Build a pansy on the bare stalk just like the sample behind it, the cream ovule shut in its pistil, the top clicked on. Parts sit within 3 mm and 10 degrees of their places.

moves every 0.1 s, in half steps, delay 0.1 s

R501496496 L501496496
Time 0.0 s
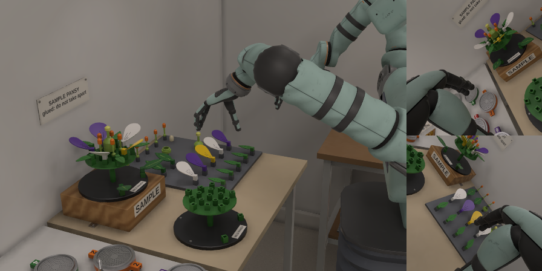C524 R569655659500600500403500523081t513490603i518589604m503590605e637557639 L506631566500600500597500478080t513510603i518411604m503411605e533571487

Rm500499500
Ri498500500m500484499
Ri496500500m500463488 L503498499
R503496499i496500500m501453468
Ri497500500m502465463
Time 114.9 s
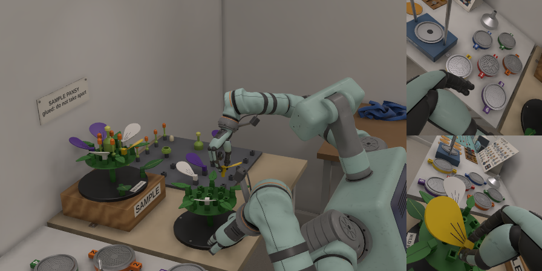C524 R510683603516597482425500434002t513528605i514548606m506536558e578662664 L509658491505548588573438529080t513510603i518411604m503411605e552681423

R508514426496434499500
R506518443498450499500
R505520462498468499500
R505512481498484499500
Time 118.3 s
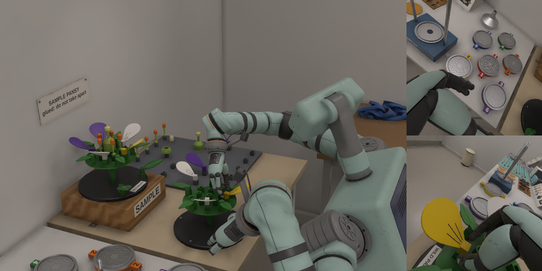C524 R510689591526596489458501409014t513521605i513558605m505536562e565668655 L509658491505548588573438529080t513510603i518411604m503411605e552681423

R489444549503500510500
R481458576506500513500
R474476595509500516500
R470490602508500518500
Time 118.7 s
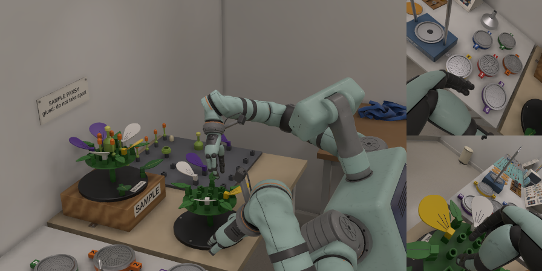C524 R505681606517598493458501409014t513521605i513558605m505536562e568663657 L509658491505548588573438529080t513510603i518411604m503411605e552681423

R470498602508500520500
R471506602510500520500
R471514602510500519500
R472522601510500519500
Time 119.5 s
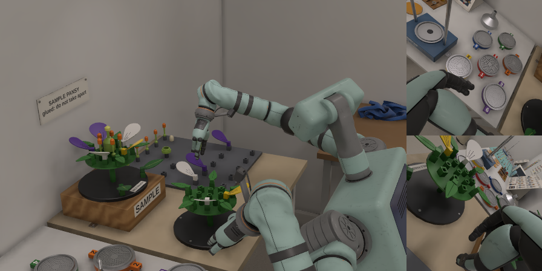C524 R491692650490599504458499409014t512521605i513558605m505536562e571670660 L509658491505548588573438529080t513510603i518411604m503411605e552681423

R487574555507502511500
R492564533
R497546514503500503500
R501522503
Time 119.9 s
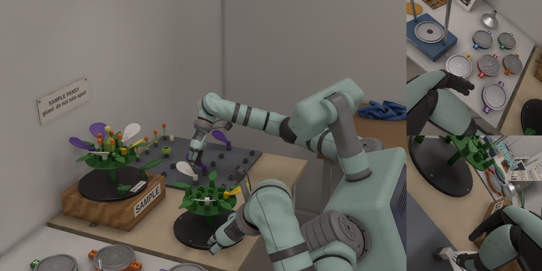C524 R488706658485599507458500409014t512521605i513558605m505536562e571677660 L509658491505548588573438529080t513510603i518411604m503411605e552681423

hold
R503498499
hold
hold
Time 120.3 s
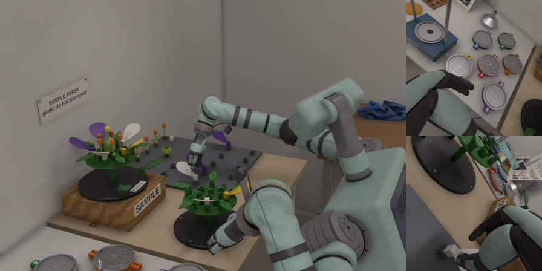C524 R488707658484599507458500409014t512521605i513558605m505536562e571678661 L509658491505548588573438529080t513510603i518411604m503411605e552681423

hold
hold
R503494497
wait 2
R504498501
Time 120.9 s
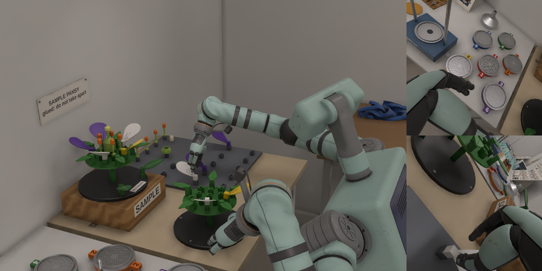C524 R488707658484599507458500409014t512521605i513558605m505536562e571678661 L509658491505548588573438529080t513510603i518411604m503411605e552681423

hold
R502508501
R502528501500502500500
R502538501
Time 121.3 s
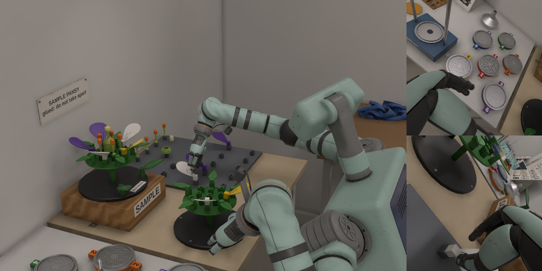C524 R488710658485599507457500410014t512521605i513558605m505536562e571679661 L509658491505548588573438529080t513510603i518411604m503411605e552681423

R504536501
R504524499499500502500
R503508499
hold
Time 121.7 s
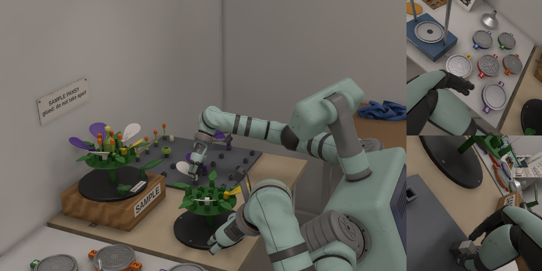C524 R488716658484598507457500410014t512521605i513558605m505536562e572683661 L509658491505548588573438529080t513510603i518411604m503411605e552681423

hold
Rt500504500i500498500
Rt500506500i500496500
Rt500506500i500496500
Rt500506500i500495500
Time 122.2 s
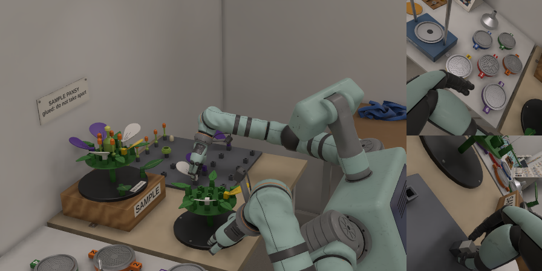C524 R488716658484598507457500410008t513525605i513555605m505536562e572683661 L509658491505548588573438529080t513510603i518411604m503411605e552681423

Rt500506500i500495500
Rt500506500i500495500
Rt500500499
Rt501505498i501496499
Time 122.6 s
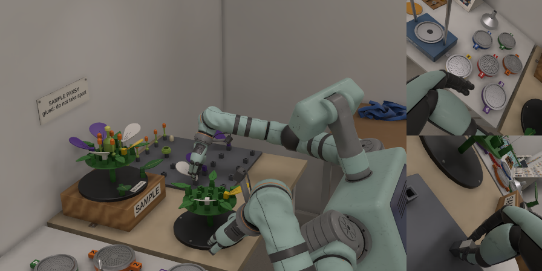C524 R488716658484598507457500410002t513529605i513551606m505536562e572683661 L509658491505548588573438529080t513510603i518411604m503411605e552681423

R503496499t501506498m500500498
R503484499t501507498i501495498
R504466499m500500497
R504442499500502500500t500506499
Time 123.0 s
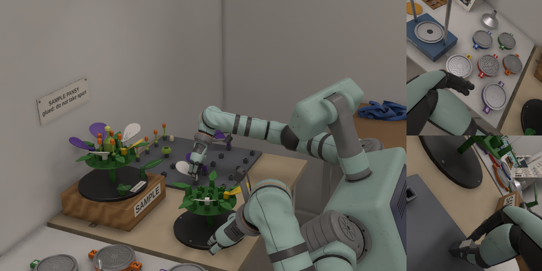C524 R488714658484598507457500410001t513530605i513551605m505536560e572681661 L509658491505548588573438529080t513510603i518411604m503411605e552681423

R504420495500506500500m500500498
R509402480500518500500e510450508
R515392465500532500500e528446517
R523400449501550503500
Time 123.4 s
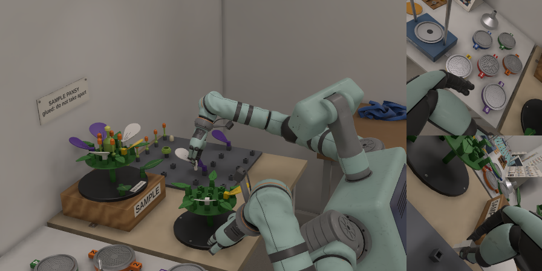C524 R489696655485598509448500415001t513530605i513551605m505536558e575670663 L509658491505548588573438529080t513510603i518411604m503411605e552681423

R528416436501564503500
R528434429501570503500
R528452427501572503500
R529466425501572503500
